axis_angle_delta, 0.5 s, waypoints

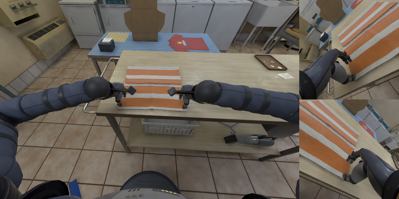R 486 -144 897, 4 0 -100, 100 0 4, 44, tips 14 17 124, 24 76 126, 6 76 126, -10 41 66, -21 39 59. L 482 166 898, 4 0 -100, -100 0 -4, 42, tips 15 -18 124, 24 -75 125, 6 -75 126, -10 -40 66, -21 -39 59. Base. Head 3 50. Camera 127 4 1334, 64 3 -77, 5 -100 0

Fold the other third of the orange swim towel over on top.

right position: 0.0 0.0 -1.9; gripper: 4.2; thumb: 0.1 0.1 0.0; index: 0.0 0.0 -0.1; middle: 0.0 -0.1 0.0; ring: 0.0 0.0 0.0; little: 0.1 0.0 0.0
left position: -0.1 0.0 -1.9; rotation: -0.10 0.99 -0.06 0.1; thumb: 0.0 0.0 0.0; index: 0.0 0.0 0.0; middle: 0.0 -0.1 0.0; ring: 0.0 0.0 -0.1; little: 0.0 0.0 0.0
base: 0.0 0.0 0.0
